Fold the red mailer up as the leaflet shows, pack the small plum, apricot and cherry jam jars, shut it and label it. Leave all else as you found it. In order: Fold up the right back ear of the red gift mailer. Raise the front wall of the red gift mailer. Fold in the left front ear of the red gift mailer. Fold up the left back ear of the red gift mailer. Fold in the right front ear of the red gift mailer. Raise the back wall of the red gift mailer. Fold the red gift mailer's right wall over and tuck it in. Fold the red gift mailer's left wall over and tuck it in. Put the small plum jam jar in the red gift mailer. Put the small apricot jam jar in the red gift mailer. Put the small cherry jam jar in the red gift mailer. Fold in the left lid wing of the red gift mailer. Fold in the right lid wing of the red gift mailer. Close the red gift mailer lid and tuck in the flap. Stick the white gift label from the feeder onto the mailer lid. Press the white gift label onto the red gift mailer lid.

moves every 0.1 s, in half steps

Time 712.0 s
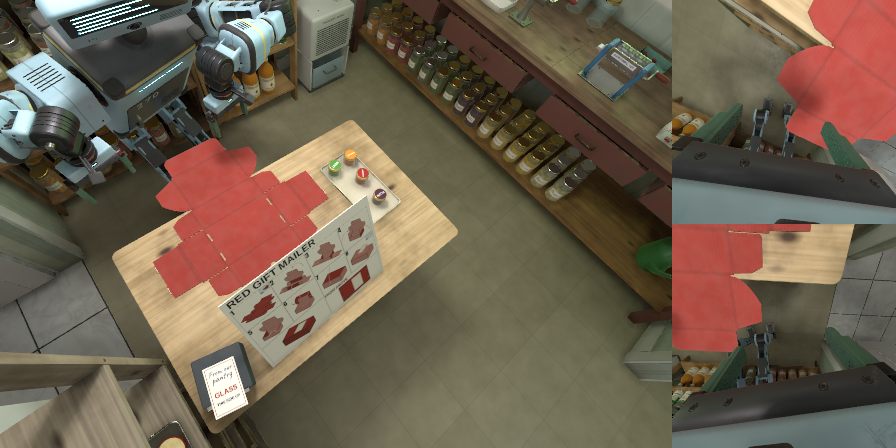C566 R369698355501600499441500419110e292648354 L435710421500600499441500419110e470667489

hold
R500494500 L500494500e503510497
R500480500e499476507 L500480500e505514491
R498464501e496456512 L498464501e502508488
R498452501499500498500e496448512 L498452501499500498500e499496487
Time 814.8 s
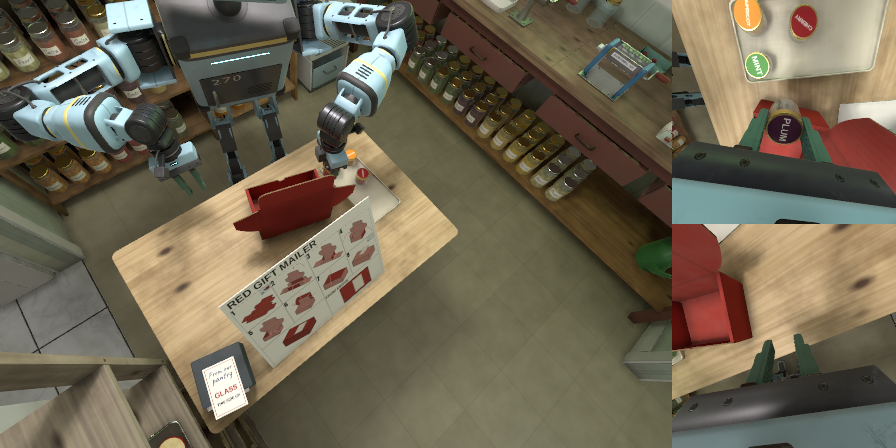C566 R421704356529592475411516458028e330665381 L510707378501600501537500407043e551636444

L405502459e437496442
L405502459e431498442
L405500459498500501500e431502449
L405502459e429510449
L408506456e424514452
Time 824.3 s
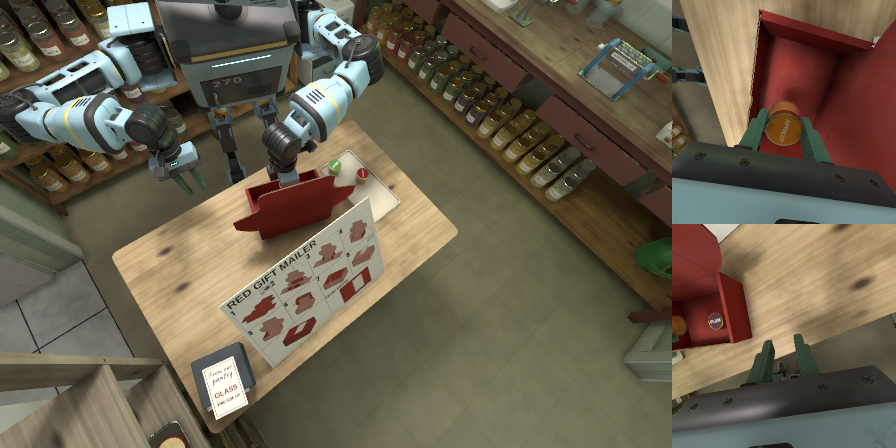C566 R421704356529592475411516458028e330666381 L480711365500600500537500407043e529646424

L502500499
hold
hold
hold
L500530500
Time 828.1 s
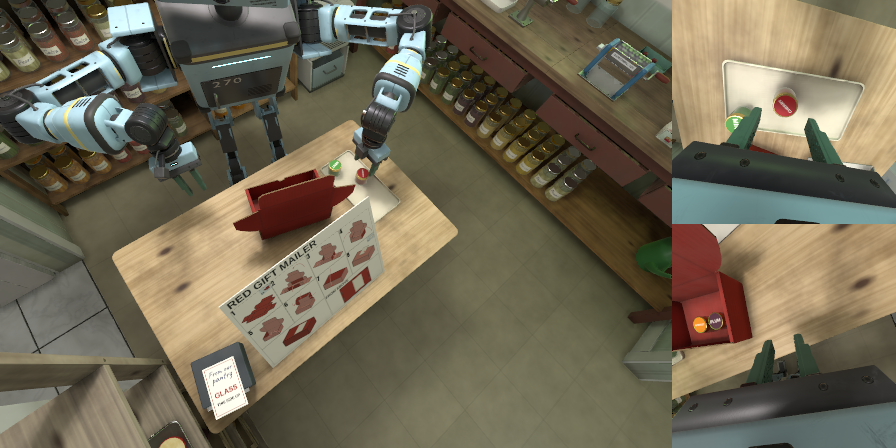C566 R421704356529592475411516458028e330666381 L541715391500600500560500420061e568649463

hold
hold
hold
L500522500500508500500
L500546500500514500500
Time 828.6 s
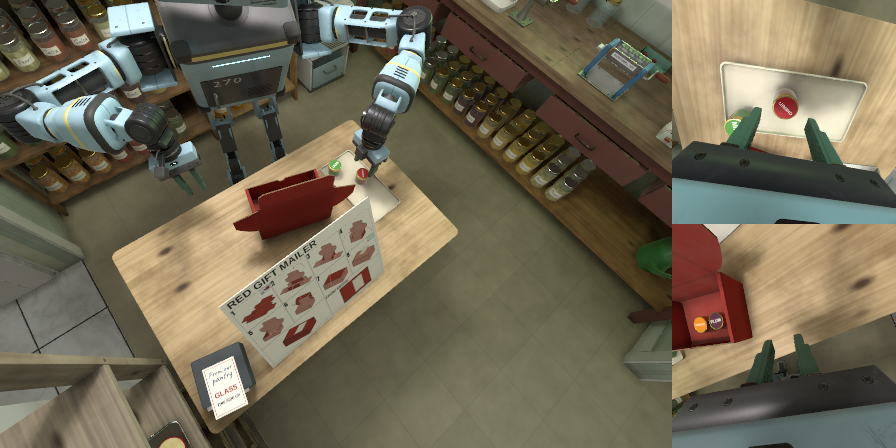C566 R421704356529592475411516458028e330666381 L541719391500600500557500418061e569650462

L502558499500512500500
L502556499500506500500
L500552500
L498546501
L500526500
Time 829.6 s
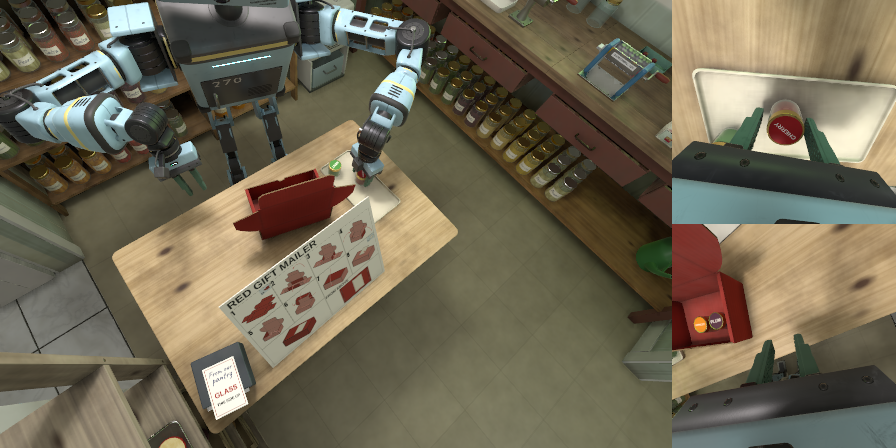C566 R421704356529592475411516458028e330666381 L541733391500600500553500415056e569657460

L500500500500500500495
hold
L500500500500500500495
hold
L500500500500500500495
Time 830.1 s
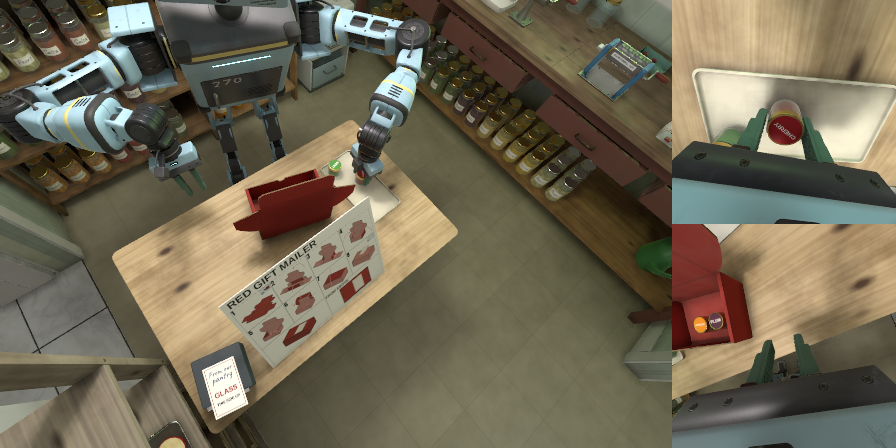C566 R421704356529592475411516458028e330666381 L541733391500600500553500415046e569657460

hold
L500500500500500500495
hold
L500500500500500500495
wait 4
L500470500e499480507
L500438500
L497412497
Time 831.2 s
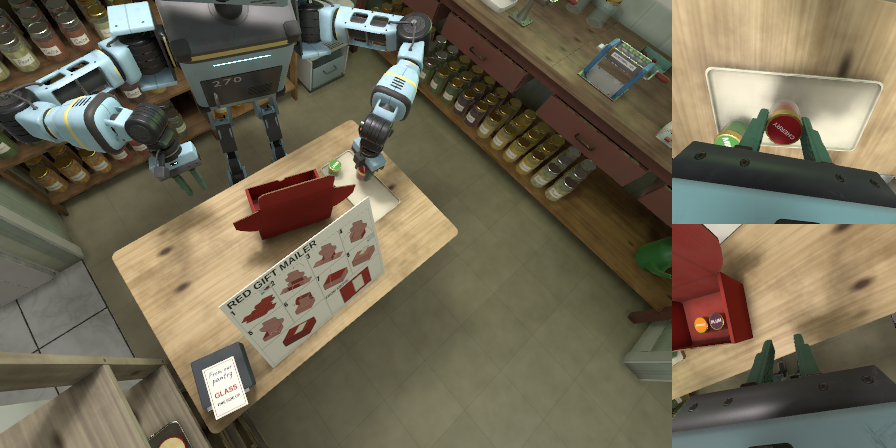C566 R421704356529592475411516458028e330666381 L541724391500600500553500415043e569653461

L487404495500502500500
L460414482500506500500
L431442470500510500500e467466457
L411472463502510499500e458474441
L403490458500512500500e450480432
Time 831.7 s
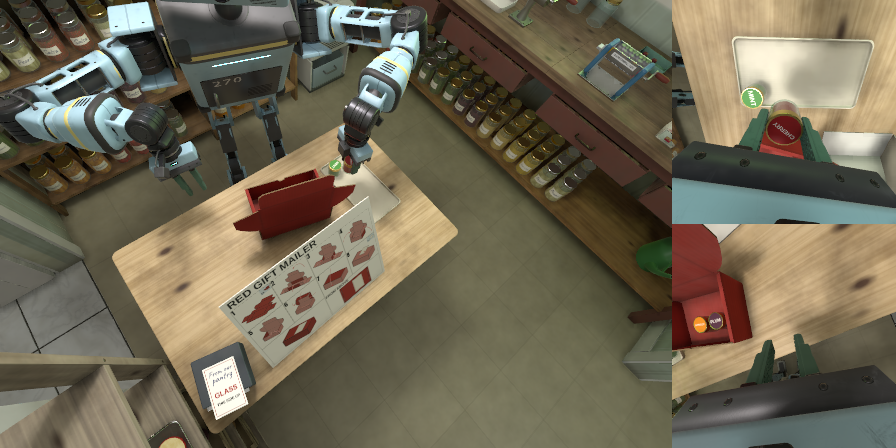C566 R421704356529592475411516458028e330666381 L525708385501600500547500412043e562645454

L401500459500512500500
L401500459498512501500
L402504456498512501500
L404508457500510500500
L420514459e441504447
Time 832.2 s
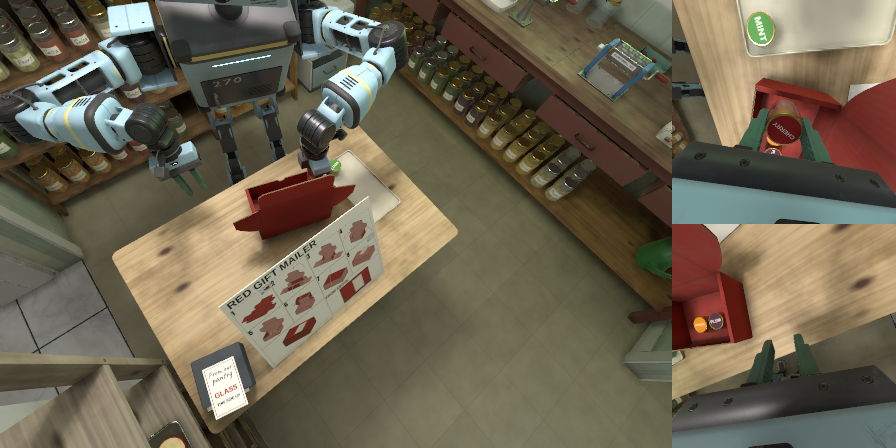C566 R421704356529592475411516458028e330666381 L498709374501600500538500407043e546644436

L440518466e453508459
L468514481e474506478
L489504494
hold
L501498502
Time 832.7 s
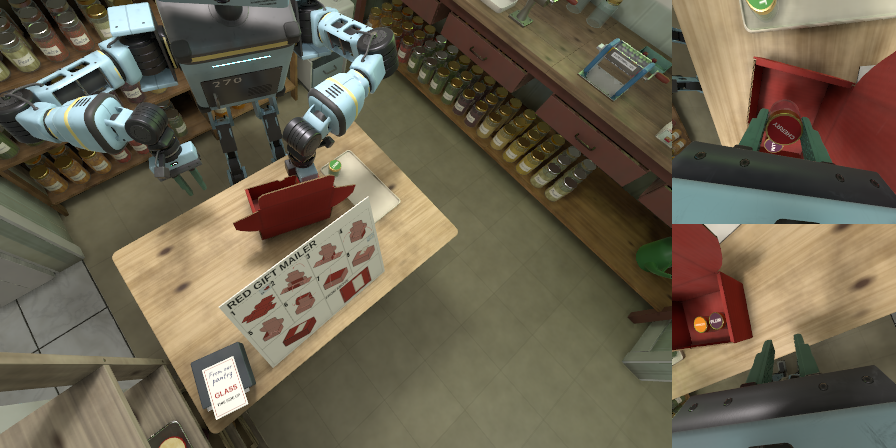C566 R421704356529592475411516458028e330666381 L492711370500600500538500407043e539645430

hold
hold
L500530500
L500562500500502500500
L500584500
L502584499
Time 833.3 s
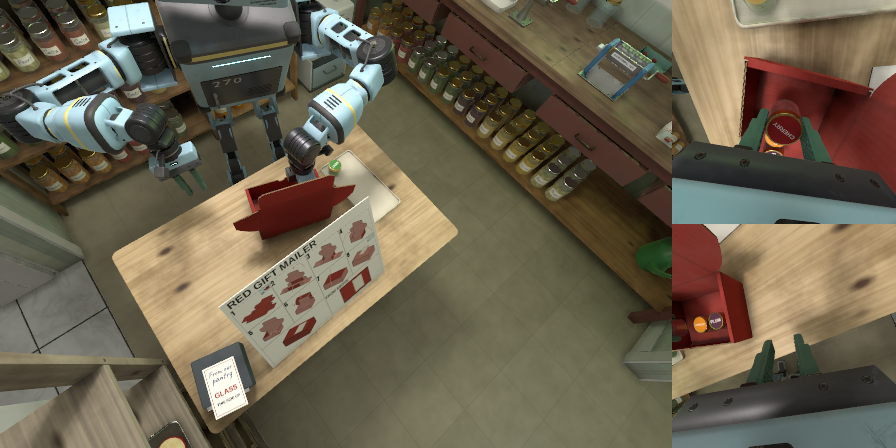C566 R421704356529592475411516458028e330666381 L492723370500600500537500407043e540650428

L501568502
L501544502498500501515e497516493
L500520500
L500506500500500500500
hold
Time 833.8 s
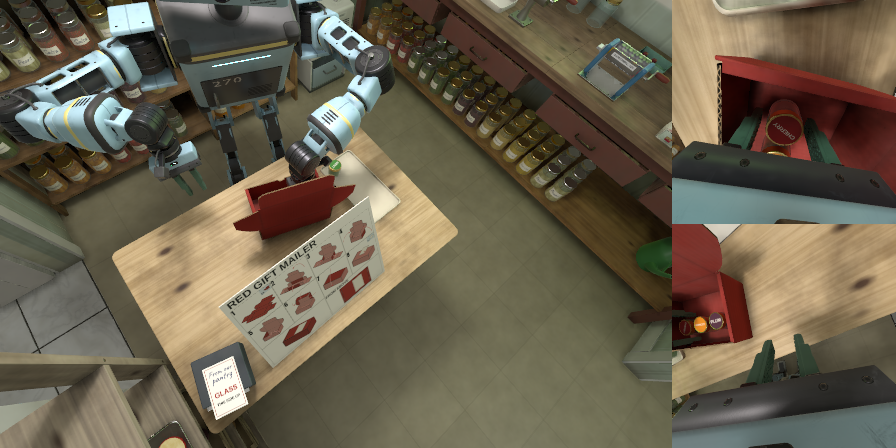C566 R421704356529592475411516458028e330666381 L492734370500600500537500407058e539655426

hold
hold
L500498500
hold
hold
hold
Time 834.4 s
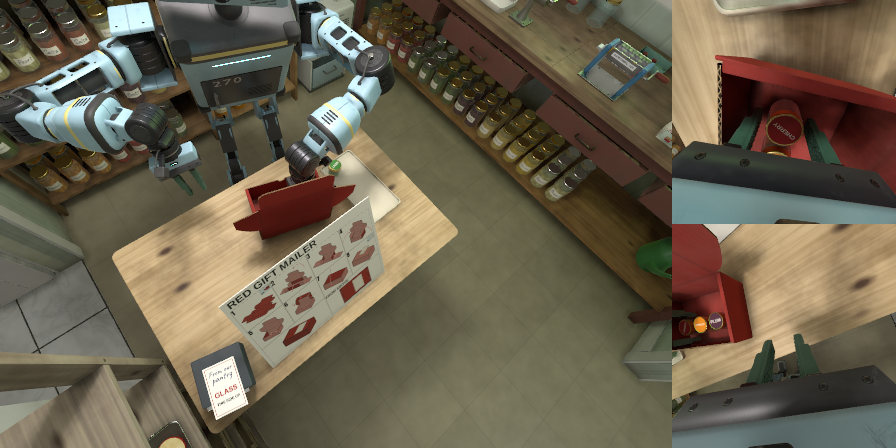C566 R421704356529592475411516458028e330666381 L492734370500600500537500407058e539655426

L500474500
L500444500
L500418500
L503408501499500503496
L518414508495500515500
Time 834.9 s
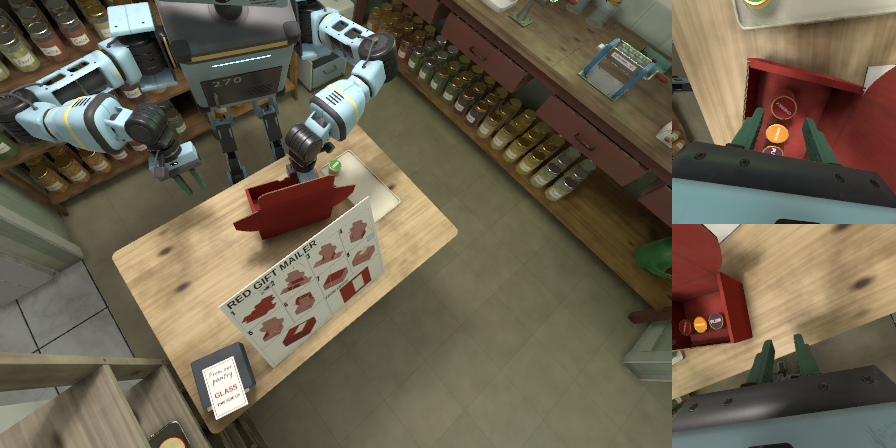C566 R421704356529592475411516458028e330666381 L493715370498600499537499407054e541648430

R504502500 L538432519490500528495
R526506504496502502500 L559458527483500542500
R548510511491504504500 L572478533478500552495e612542614
R572516516485504506500 L577488533477498555500
R585520517483504505500 L574488526475496556495
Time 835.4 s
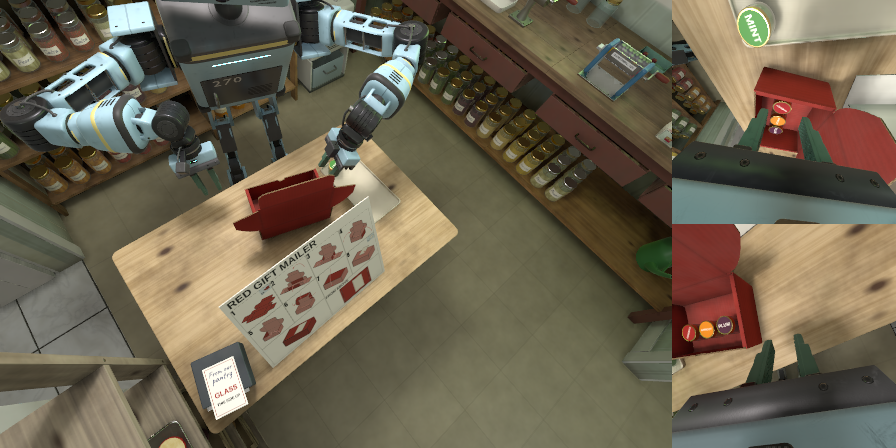C566 R433707359525591467409510459028e340665375 L510705378456588481538499408039e566654454

R588522518483506505500e606490458 L572494511475492556500
R588520518481506506500e614484466 L572498496475486554495
R573516515483504507500e603490477 L571498483473482550500
R557512513489502505500 L569498473474482548495
R531508507494502500500 L559504449475486545500
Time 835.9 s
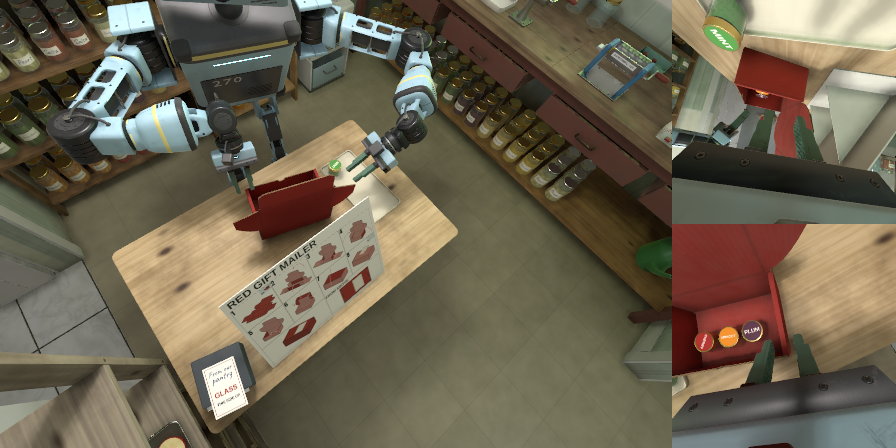C566 R453712362519587454407500462028e367664366 L530704374426551456551499414029e576673475

L547504424477492540495
L518504412481496532500
L491504417485498526495
L464504444491500515500
L449502471497500503495e489504474
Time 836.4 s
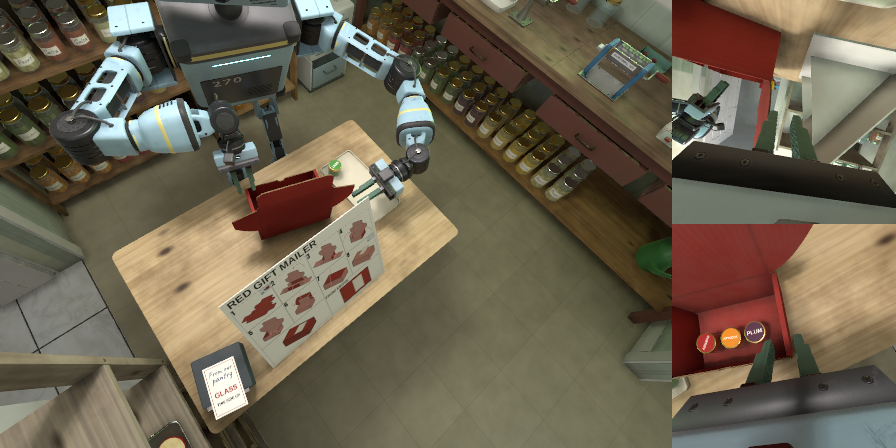C566 R453712362519586453407500463028e369664366 L531706356418526449553500415019e570686461

L461498490e497494488
L484500498500500500495
hold
L500500500500500500497
L498500501
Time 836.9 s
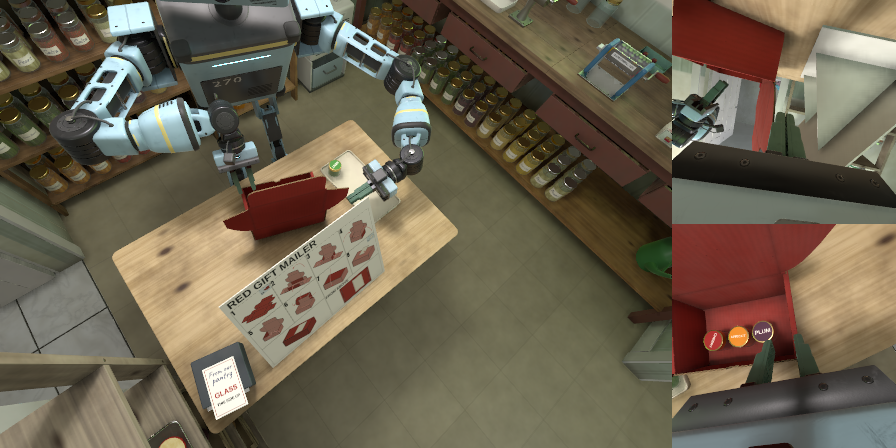C566 R453712362519586453407500463028e369664366 L526705354418526449553500415001e570685460

hold
R491504499500504500500 L500500494500504500500
R478512498500510500500 L500500478500510500500
R474528496500510500500 L487500473500510500500
R487544490 L470500480500506500500
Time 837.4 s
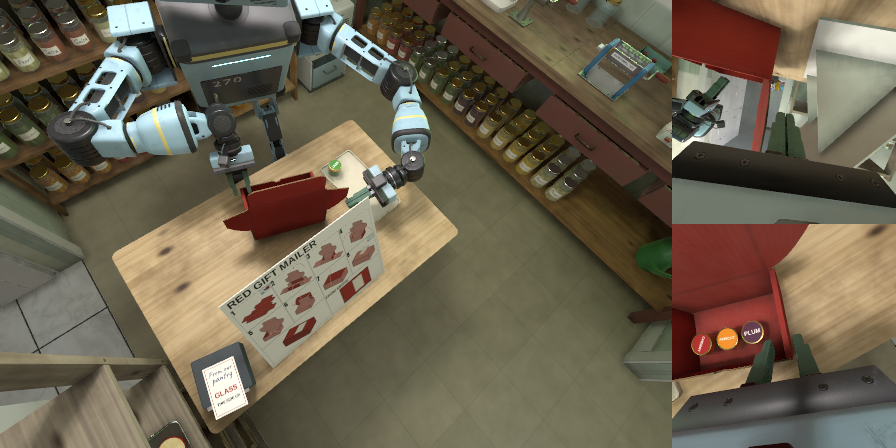C566 R449715362517586452405500468028e366665366 L525705351416526453549500413001e567686454

R500550489501502502497 L470500491
R505548491 L484500498
R506534493
R500516496
R499504498
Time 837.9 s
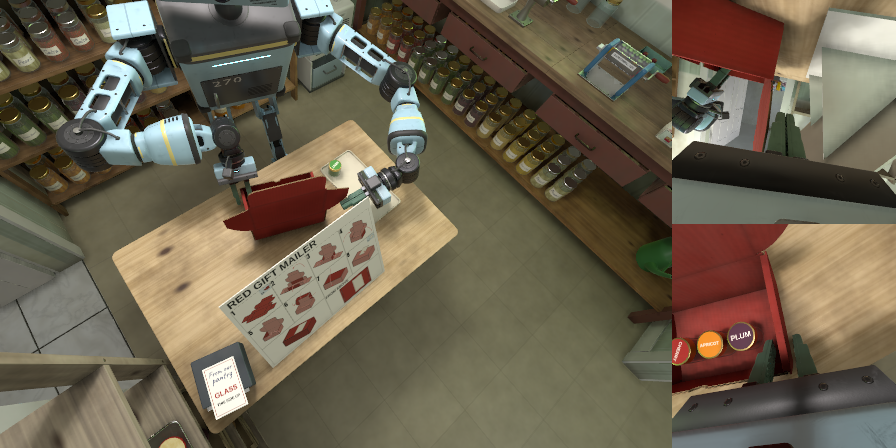C566 R449725359515587453405500469025e367671366 L521705350415526454548500412001e566686452

hold
R501500502500498500475
hold
hold
hold
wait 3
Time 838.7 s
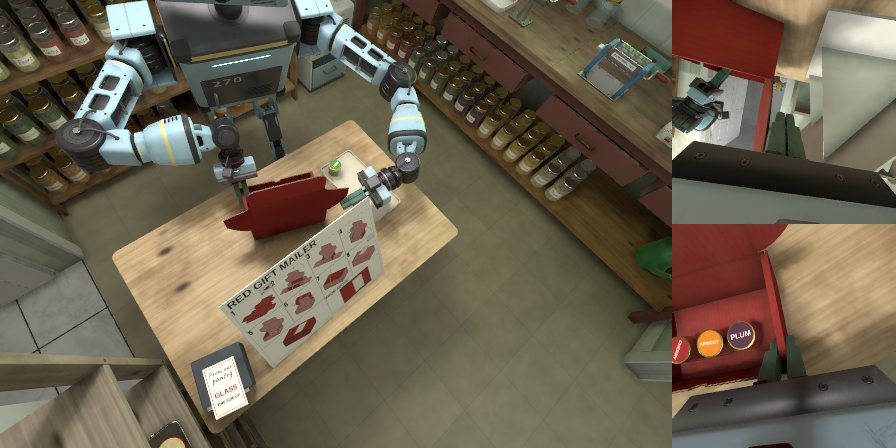C566 R450725360516587453405500468009e367671366 L521706350415526454548500412001e566686452

hold
L498500512497500499506
L496500521496500500515
L492500523493502499500
L488500518491506495512
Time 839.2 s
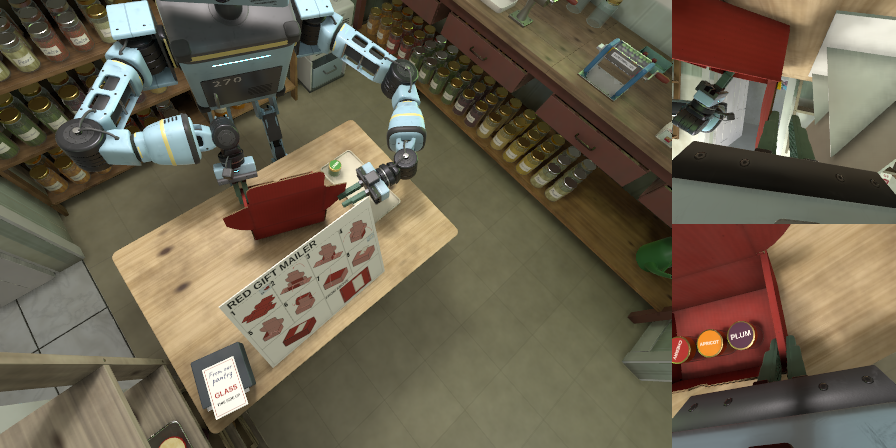C566 R449725360516587453405500467009e367671366 L520706354415525453547496412022e568687456

L482500514491510495500
L476500510495512498511
R501498497499502498500 L473500507497512499500
L471500503499512498508
L468500500500514500500
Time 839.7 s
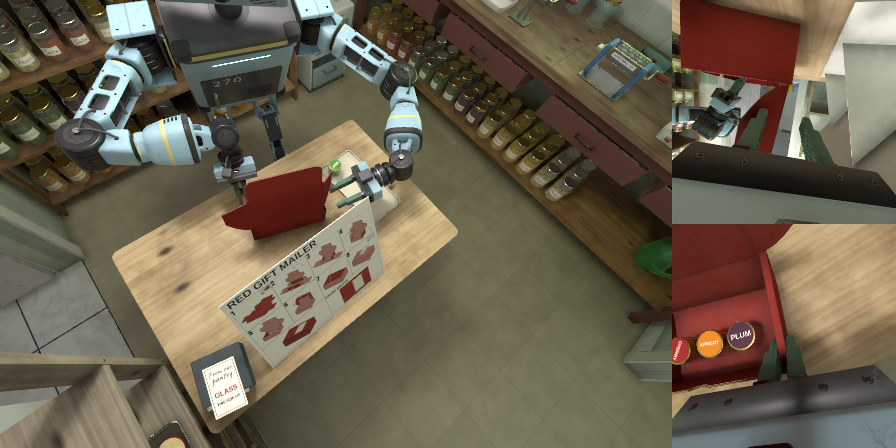C566 R449725359516587453405500468009e366671366 L514706356411526462537491408046e567687455

L465500499500512500509
L462500498500508500500
L460500497500504500504e494494485
L461500495
L461500490500500500492
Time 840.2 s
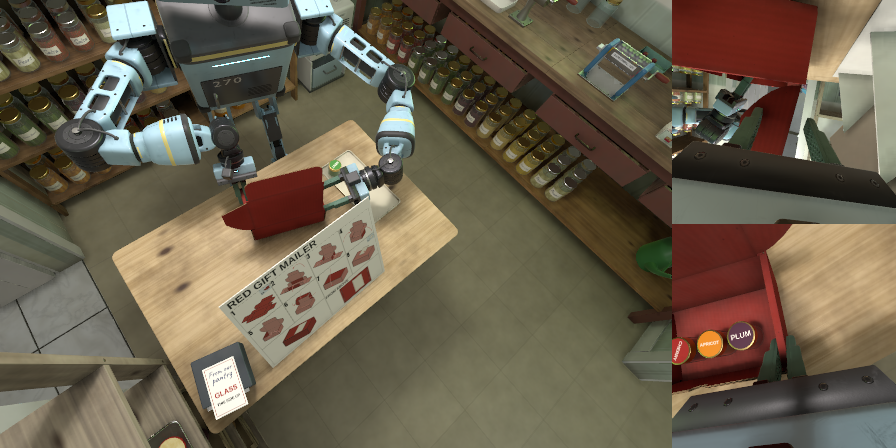C566 R449725359516587453405500468009e366671366 L505706355409526466533491406058e564687451

L462500486
L464500482500500500476
L471500482
L477500481500500500481
L482498484
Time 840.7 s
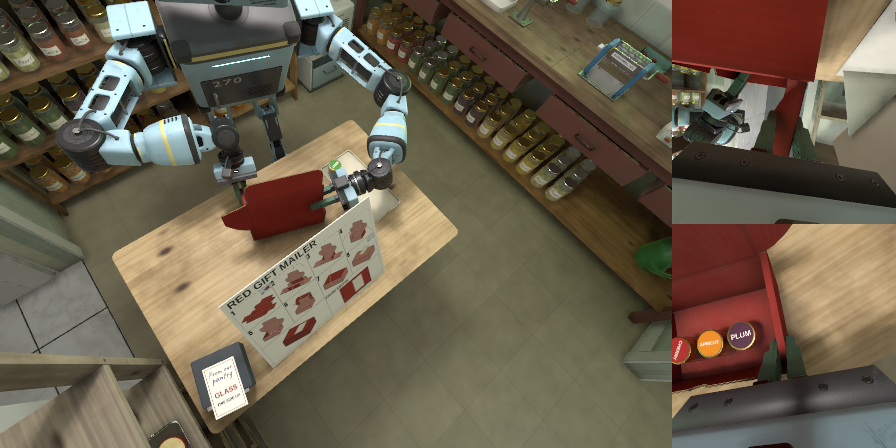C566 R449725359516587452405500469009e367671366 L497706351409526466532491406018e561687446

L488498488500500500490
L492498490500500500490
L494500492
L495500493
hold
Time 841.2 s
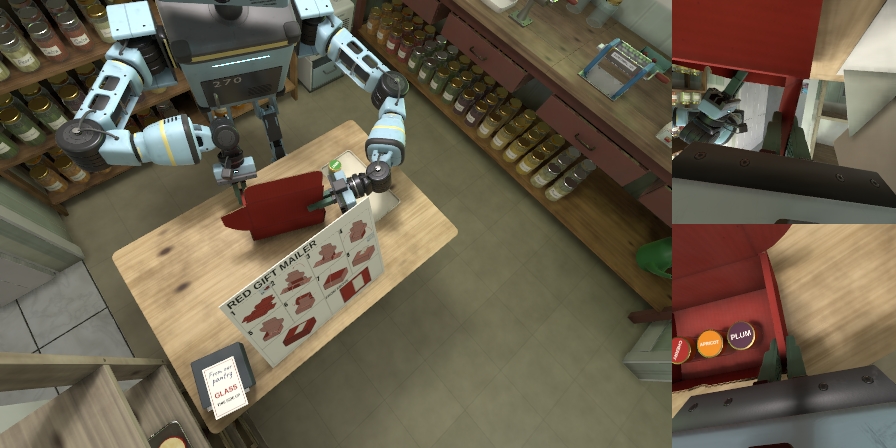C566 R449725359515587452405500469009e366671366 L496706349409526467531491405009e559687443

L497500497500498500497
hold
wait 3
L498500505500496500518
L500500511500496500537
L506500515
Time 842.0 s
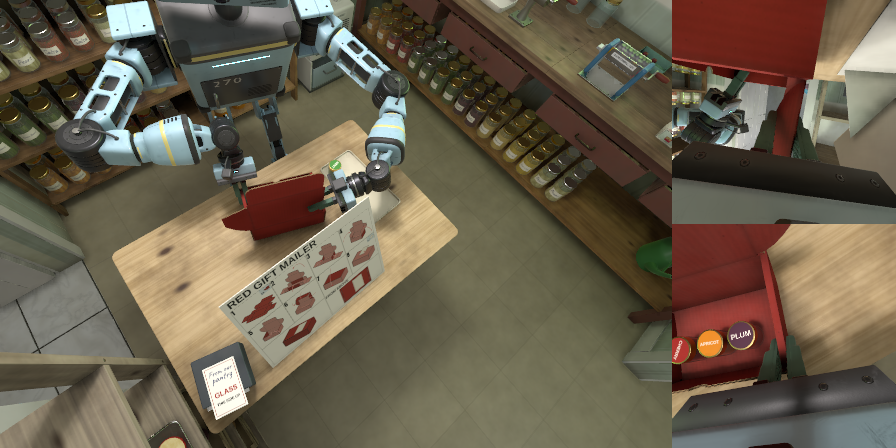C566 R449725359516587453405500468009e367671366 L496706350409526467532491405021e560687444

L515500515500498500529
R501500502 L524502516
L528502516
L531500517
L535500516500500500494
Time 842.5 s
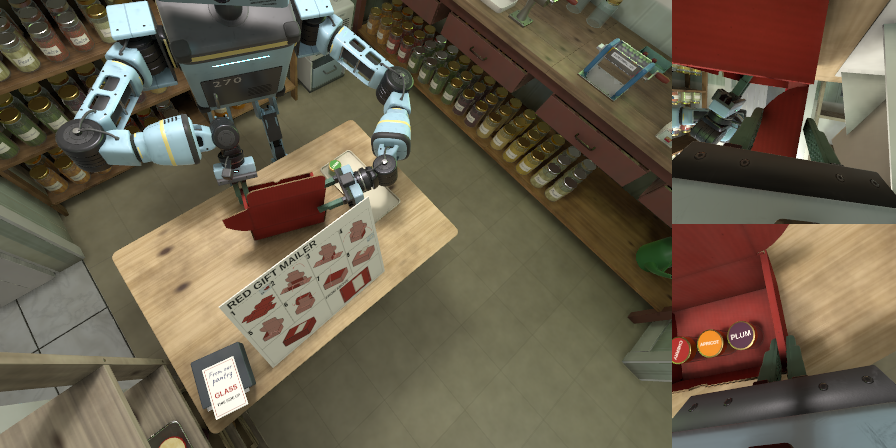C566 R449725359516587453405500469009e367671366 L502706354409526466533491406057e564688449

L537500511
R500498500500498500510 L537500506500502500490
R500498500500498500504 L544498512498502494500e508486510
R500494500500500500514 L550498522493504488500e516480522
R498468505 L533498538483512470500
